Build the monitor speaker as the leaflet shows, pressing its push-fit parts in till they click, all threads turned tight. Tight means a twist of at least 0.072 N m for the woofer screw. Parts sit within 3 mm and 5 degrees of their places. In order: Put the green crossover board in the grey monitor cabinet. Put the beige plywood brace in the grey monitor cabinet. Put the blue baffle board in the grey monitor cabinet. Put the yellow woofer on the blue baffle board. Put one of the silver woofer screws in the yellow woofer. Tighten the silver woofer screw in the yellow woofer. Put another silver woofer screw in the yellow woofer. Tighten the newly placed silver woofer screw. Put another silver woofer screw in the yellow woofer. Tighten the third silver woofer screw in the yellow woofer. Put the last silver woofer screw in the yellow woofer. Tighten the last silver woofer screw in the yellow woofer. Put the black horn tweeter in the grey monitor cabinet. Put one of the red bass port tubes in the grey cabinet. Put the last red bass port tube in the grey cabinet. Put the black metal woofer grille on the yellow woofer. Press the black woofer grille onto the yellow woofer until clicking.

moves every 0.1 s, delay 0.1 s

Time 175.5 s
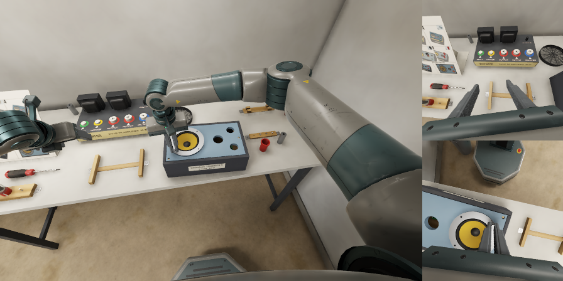C552 R464651353500600500401501487007e548570344 L380631349480582554594500535078e338570249

R500499498500578500500
R500499498500578500500e498515497
R500499498500577501500
R499499498500577501500
R499499499500577501500
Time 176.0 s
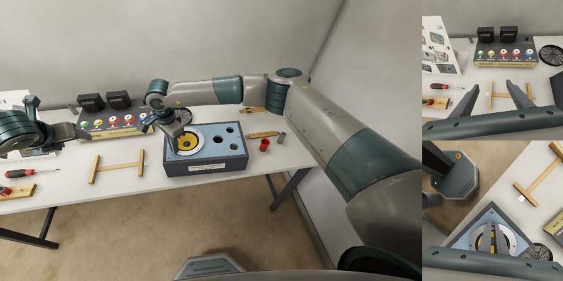C552 R464650353501600500439500579007e548574343 L380631349480582554594500535078e338569249

R499500499500577501500
R499500499500578501500
R499500499500578501500
R499500499501578501500
R499500500501577501500
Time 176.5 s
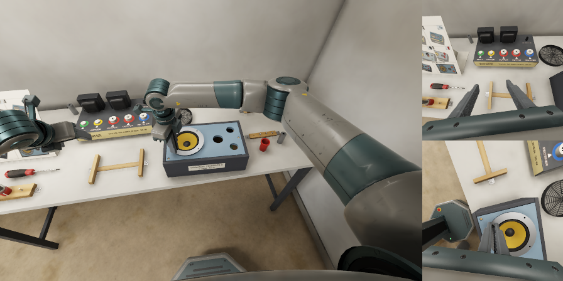C552 R464650353501600500538500592007e548579342 L380631350480582554594500535078e338569249

R499500500501577501500
R499500500501577501500
R500500500501578501500
R500500500501578501500
R500500500500578501500e496523491
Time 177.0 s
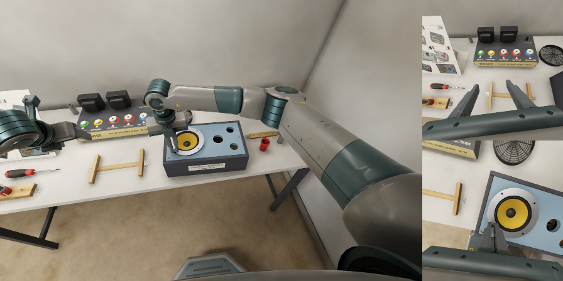C552 R464650352501600500599499513007e548585340 L380631350480582554594500535078e338569249

R500500500500577501500
R500500500500577501500
R500500500500573500500
R501500500500554500500
R501500500500528500510
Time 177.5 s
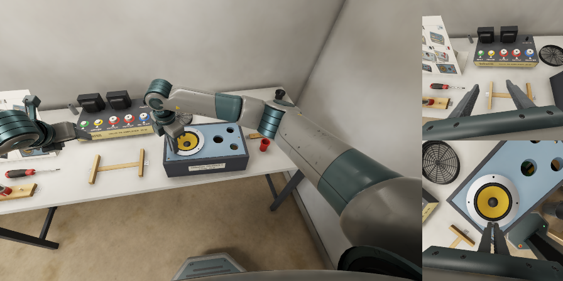C552 R464651352500600500562500421007e547594337 L380631350480582554594500535078e338570249

R501499500501490500509
R501499500501459500500
R501498499500437500500
R501498499500427500500
R501498499500424500500
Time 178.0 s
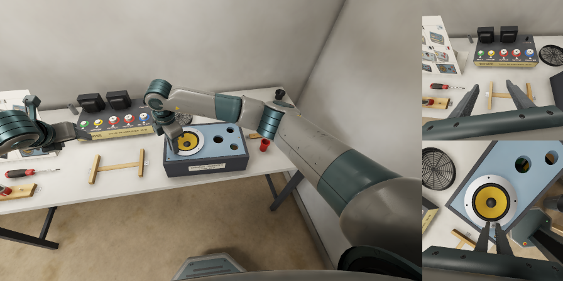C552 R464651353500600500569500427016e547593337 L380631350480582554594500535078e338570249

R501499499500423500500
R502499499500423500500
R501499499499423500500
R501499499499423500500
R501498499499423500500
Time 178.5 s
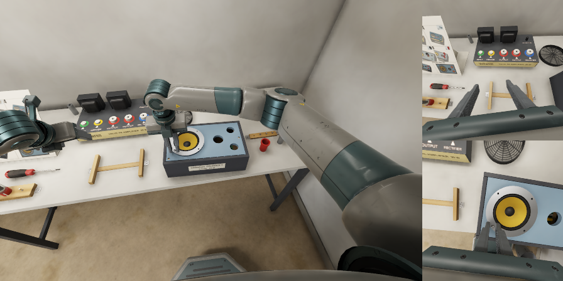C552 R464651353501600500598499522016e548585340 L380631349480582554594500535078e338570249

R501499499500422501500
R502498499500422501500
R502499499500422501500
R502499499500423500500
R501499499500423500500
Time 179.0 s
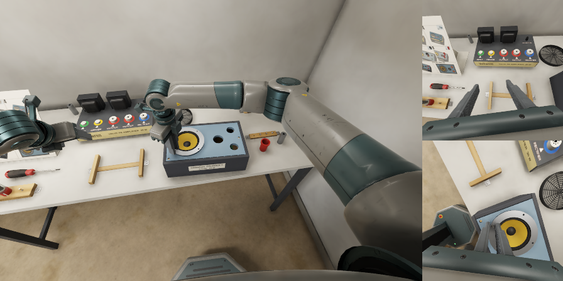C552 R464651352500600500530500596016e549578342 L380631349480582554594500535078e338570249

R501499499500423500500
R500498500500423500500
R501499499500423500500
R501499499500423500500
R501499499500422500500
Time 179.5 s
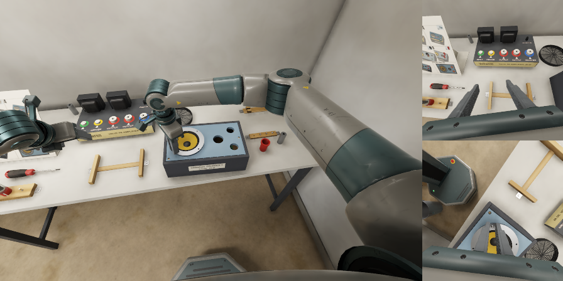C552 R464651353500600500432500574016e549573343 L380631349480582554594500535078e338570249

R501499499500422500500
R501499499500422500500
R502499499500423500500
R501499499500423500500
R501500499500423500500
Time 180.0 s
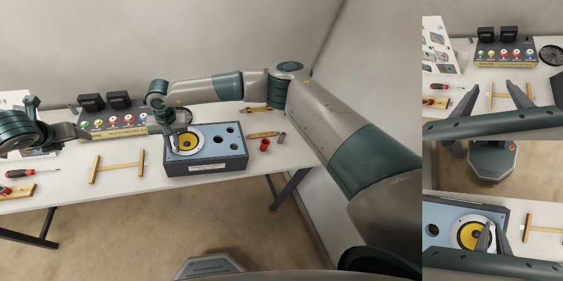C552 R464651353500600500402500478016e548569344 L380631349480582554594500535078e338570249

R501500499500426500500
R501499499500446500500
R501499499500468500500
hold
hold
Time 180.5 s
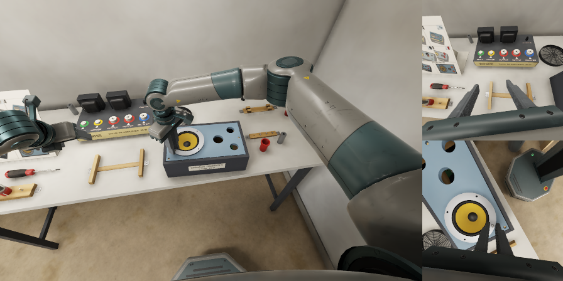C552 R464651353500600500453500412016e548567344 L380631349480582554594500535078e338570249

hold
hold
R501499499501500500484
hold
hold
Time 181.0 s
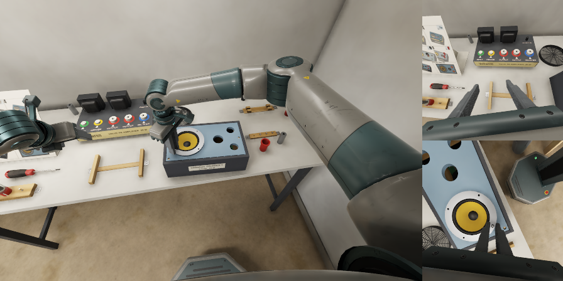C552 R464651353500600500457500410008e547567344 L380631349480582554594500535078e338570249

hold
R501499499500504500500
R501499499500524500500
R501499499500546500500
R501499499500564500500
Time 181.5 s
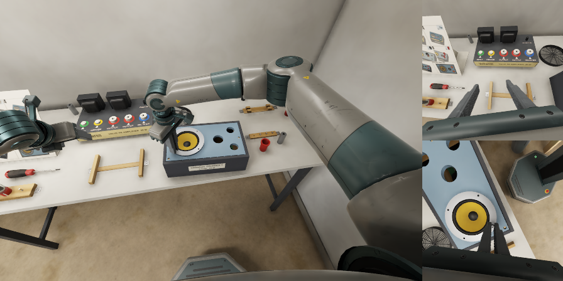C552 R464651353500600500452500412008e547567344 L380631349480582554594500535078e338570249

R501499499500573501500
R501499498500576501500
R501499498500577501500e501514498
R501499498500577501500
R500499498500577501500
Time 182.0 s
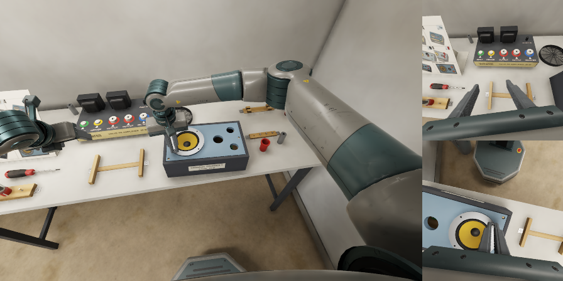C552 R464651353500600500401500487008e548570344 L380631349480582554594500535078e338570249

R500499498500578501500
R500499498500578501500
R500499498500578501500
R500499498500577501500
R499499499500577501500
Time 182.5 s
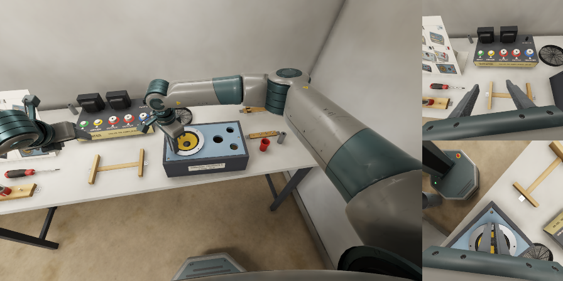C552 R464651353501600500439500579008e548574343 L380631349480582554594500535078e338569249

R499499499500577501500
R499499499500578501500
R499499499500578501500
R499499499501578501500
R499498500501577501500
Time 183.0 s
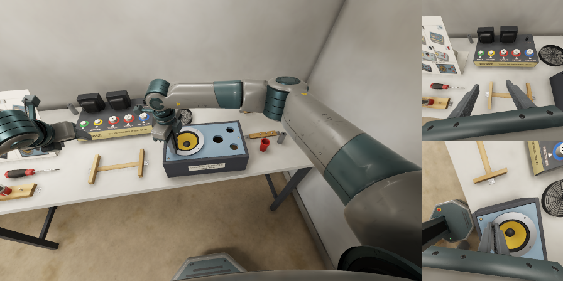C552 R464651352501600500538500592008e548579342 L380631349480582554594500535078e338569249

R499498500501577501500
R499498500501577501500
R500498500501577501500e497520493
R500498500501578501500
R500498500501578500500
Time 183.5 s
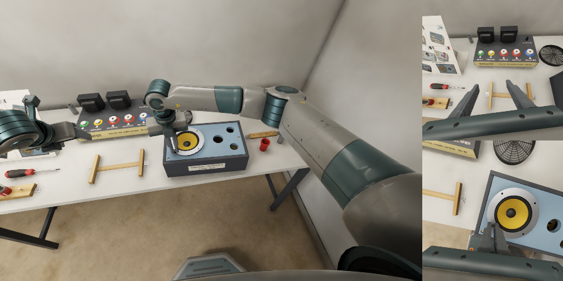C552 R464651352500600500599500513008e548585340 L380631350480582554594500535078e338569249

R500498500501578500500
R500498500501577500500
R500498500501573500500
R501498500500554501500
R501498500500528501510
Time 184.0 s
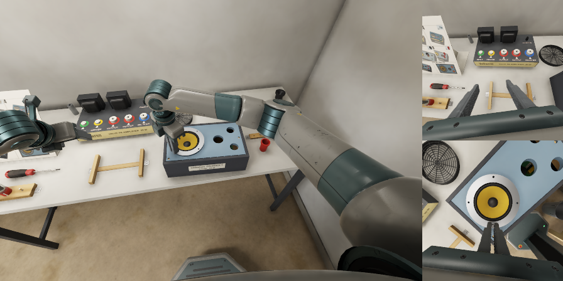C552 R464651352501600500562500421008e547593337 L380631349480582554594500535078e338570249

R501497500500490501508
R501497499500459500500
R501498499500437500500
R501499499500427500500
R501499499500424500500
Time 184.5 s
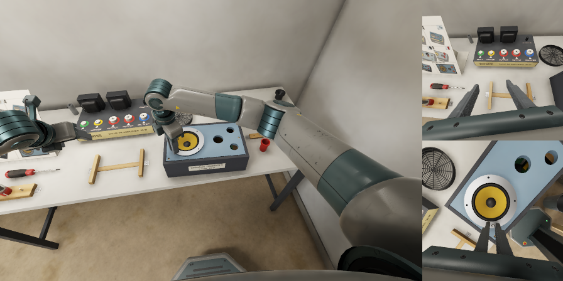C552 R464651353500600500568500427016e547592337 L380631350480582554594500535078e338570249

R501499499500423500500
R502499499500423500500
R502498499500423501500
R501499499500423501500
R501498499500422500500
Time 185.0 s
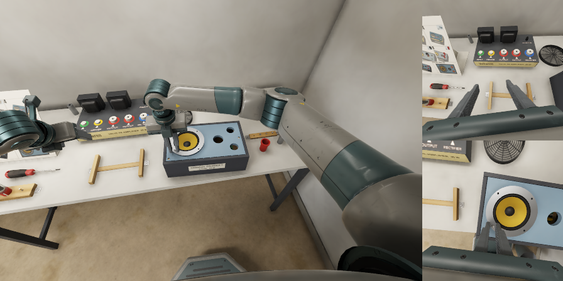C552 R464651353500600500598500522016e548584340 L380631349480582554594500535078e338570249

R501499499500422500500
R501498499500422500500
R501499499499423500500
R502499499500423500500
R501499499500423500500
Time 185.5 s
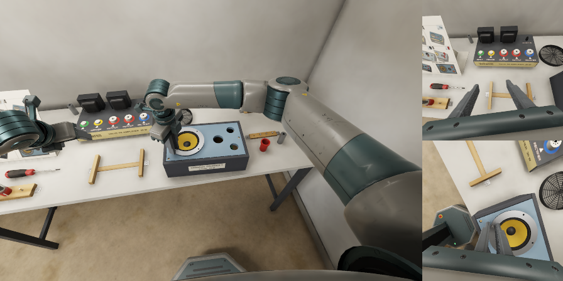C552 R464650352500600500530500596016e549578342 L380631349480582554594500535078e338570249

R501499499500423500500
R501498500500423500500
R501499499500423500500
R501499499500422500500
R502499499500422500500
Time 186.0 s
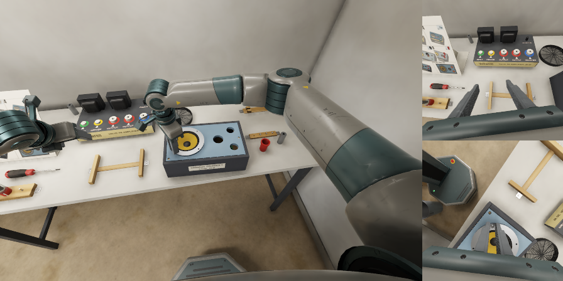C552 R464650353500600500433500574016e548573343 L380631349480582554594500535078e338570249

R501499499500422500500
R501499499500423500500
R501499499500423500500
R501499499500423500500
R501500499500423500500
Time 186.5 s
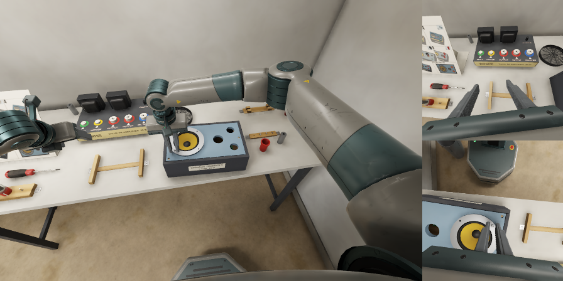C552 R464650353500600500402500478016e548569344 L380631349480582554594500535078e338570249

R502500499500426499500
R501499499500446500500
R501499499500468500500
hold
hold
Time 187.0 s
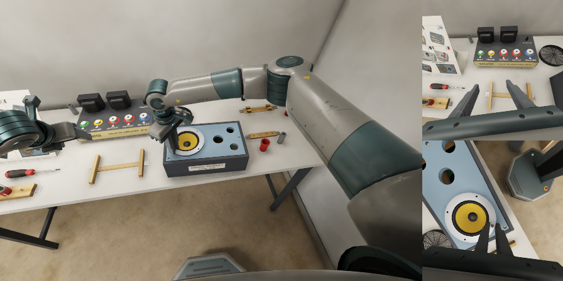C552 R464651353500600500453500412016e548567344 L380631349480582554594500535078e338570249

hold
hold
R501499499500500500484
hold
hold
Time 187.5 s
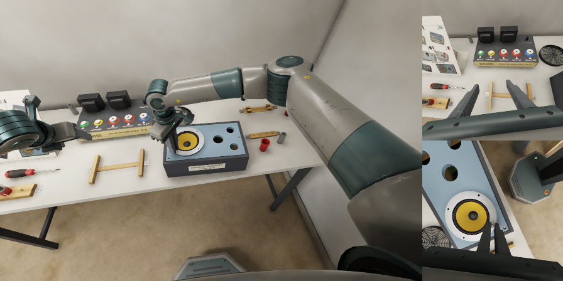C552 R464651353500600500456500410008e548567344 L380631349480582554594500535078e338570249

hold
R501499499500504500500
R501499499500523500500
R501499499500546500500
R501499499500564500500
R501499499500573500500e500512498
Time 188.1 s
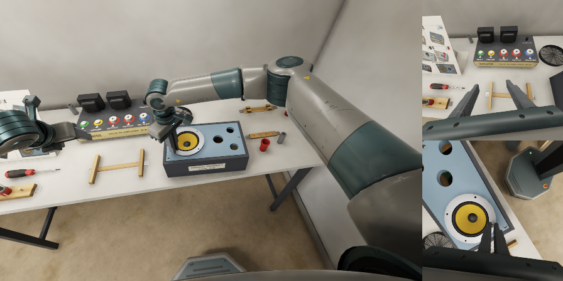C552 R464651353500600500440500420007e548567344 L380631349480582554594500535078e338570249

R501499499500576500500
R501499499500577500500
R500499498500578500500
R500499498501578500500
R500499498501577500500
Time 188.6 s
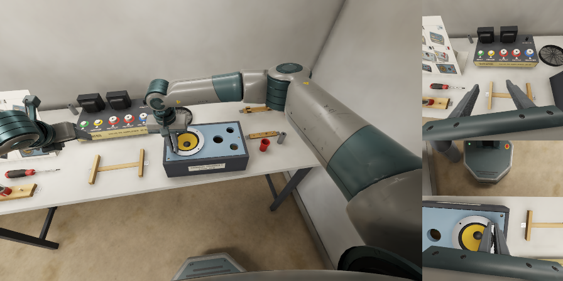C552 R464651353500600500400500508007e548571343 L380631349480582554594500535078e338570249

R500499498501577501500
R500499499500577501500
R500499499500577501500
R500499499500578501500
R499499499500578501500
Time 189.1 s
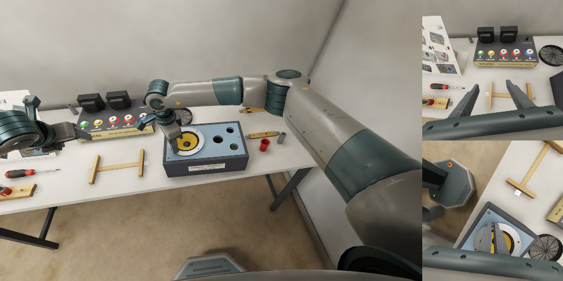C552 R464651353501600500457500590007e548575343 L380631349480582554594500535078e338570249

R499499499501578501500
R499499499501577501500
R499499499501577501500
R499499500501577501500
R499500500501577501500
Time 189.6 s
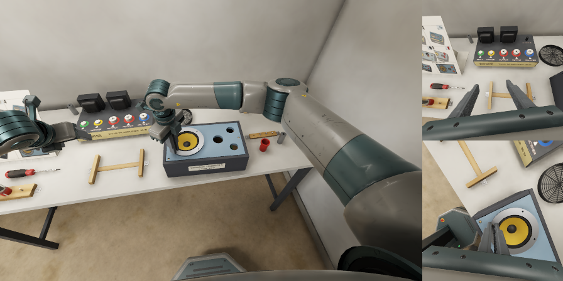C552 R464651352501600500556500583007e548580342 L380631349480582554594500535078e338570249

R500500500501578501500
R500500500501578501500e497521493
R500500500501578501500
R500500500500577500500
R500500500500577501500
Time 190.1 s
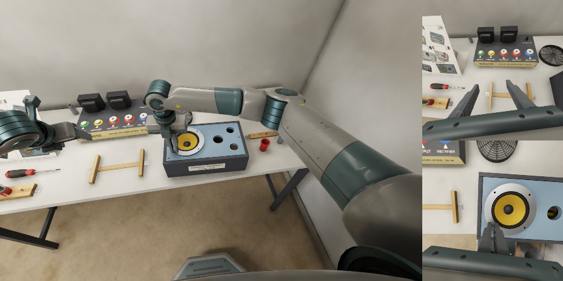C552 R464651352500600500600500492007e548587340 L380631350480582554594500535078e338570249

R500500500500577500500
R500500500501574500500
R501500500501554500500
R501499500501528500510
R501499500500490501509
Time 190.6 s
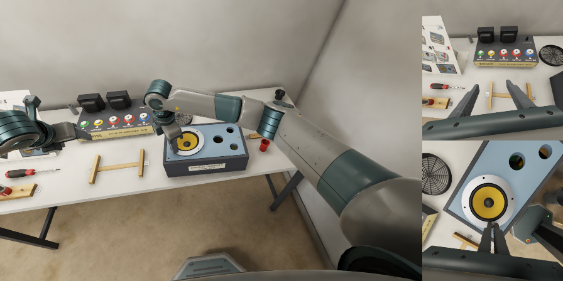C552 R464651353501600500548500412007e547594337 L380631350480582554594500535078e338570249

R501498499500458500500
R501497499500437500500
R501497499500427500500
R501498499500424500500
R501498499500423501500
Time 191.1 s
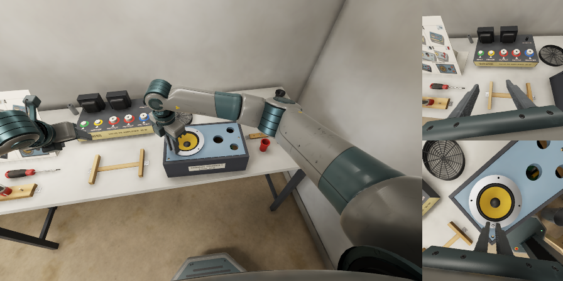C552 R464651353501600500582500442016e548590338 L380631350480582554594500535078e338570249

R501499499500423500500
R502499499500423500500
R501499499500423500500
R501499499499423500500
R501499499499423500500
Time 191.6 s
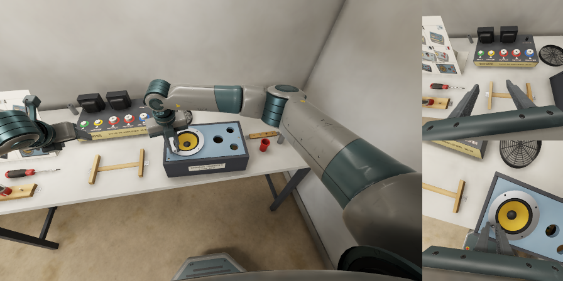C552 R464651353500600501591499542016e548583341 L380631349480582554594500535078e338570249

R501499500500422500500
R501499499500422500500
R501498499500422500500
R502498499499423500500
R501499499499423500500
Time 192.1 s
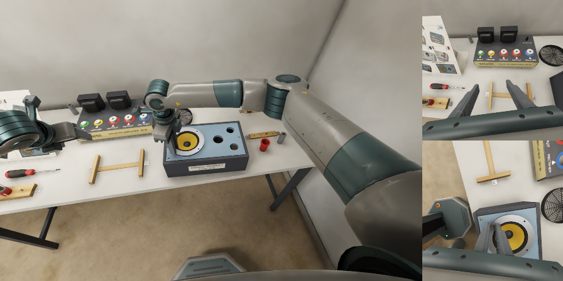C552 R464651353500600500509499600016e548577342 L380631349480582554594500535078e338570249

R501499499500423500500
R501499499500423500500
R501498499500422501500
R502499499500422500500
R501499499500423500500
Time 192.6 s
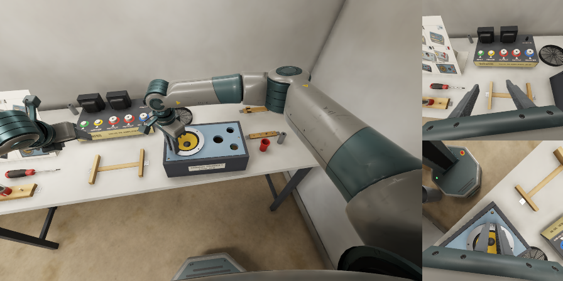C552 R464651353500600500419500558016e548572343 L380631349480582554594500535078e338570249

R501499499500423500500
R501499499500423500500
R501500499500423500500
R501501499500422500500
R501500499500426500500
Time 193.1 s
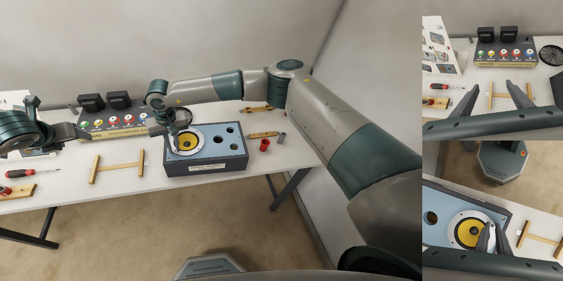C552 R464651352500600500409500459016e548568344 L380631349480582554594500535078e338570249

R501499500500446500500
R501499499500469500500
R501499499500487500500
hold
hold
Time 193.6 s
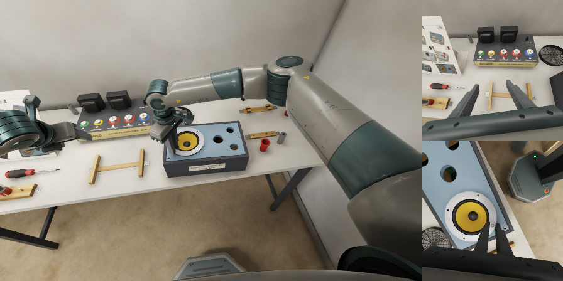C552 R464651353500600500455500411016e548567344 L380631349480582554594500535078e338570249

hold
R502499499500500500484
hold
hold
hold
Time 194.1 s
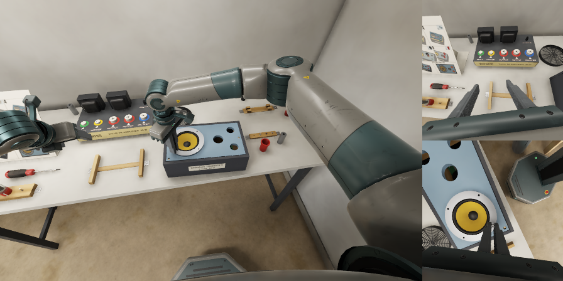C552 R464651353500600500456500410007e548567344 L380631349480582554594500535078e338570249

R501499499500504500500
R501499499500523500500
R501499499500546500500
R501499499500564500500
R501499499500573500500e499512498
R501499498500576500500
